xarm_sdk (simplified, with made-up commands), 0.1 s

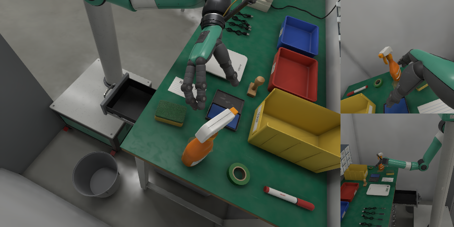R 191 644 957, 37 65 -67, 88 -47 3, 119, tips 21 -14 152, 30 130 154, 6 130 155. Camera 536 618 1339, -50 -13 -86, -42 90 11
arm.set_servo_cartesian([190.6, 643.8, 957.0, 177.2, -47.9, 64.3])
arm.set_gripper_position(850)
arm.move_thumb(21.3, -13.6, 151.9)
arm.move_index(29.9, 129.6, 153.6)
arm.move_middle(5.8, 130.2, 154.5)

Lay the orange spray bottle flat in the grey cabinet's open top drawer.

arm.set_servo_cartesian([235.2, 621.7, 934.2, 177.5, -53.8, 61.1])
arm.move_thumb(21.2, -13.5, 151.9)
